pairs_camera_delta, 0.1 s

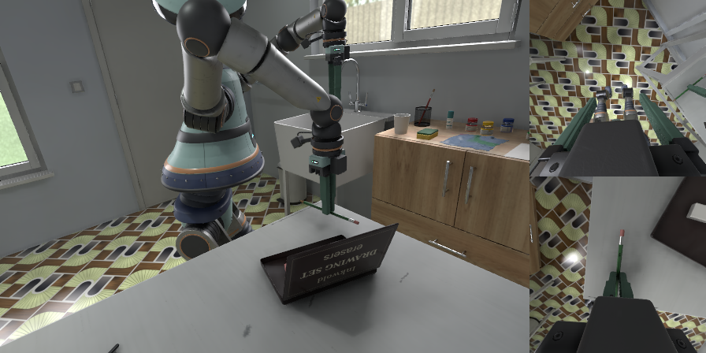R 150 74 722, 10 92 38, -75 32 -58, 6. L 211 -246 923, 9 92 38, -2 38 -93, 80. Camera 384, -9 -92 -38

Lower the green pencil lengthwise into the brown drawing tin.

R: position x=-9 y=-26 z=-24 rotation rx=-1.1 ry=-11.1 rz=-4.5 grip=-6 | L: position x=+0 y=+0 z=+0
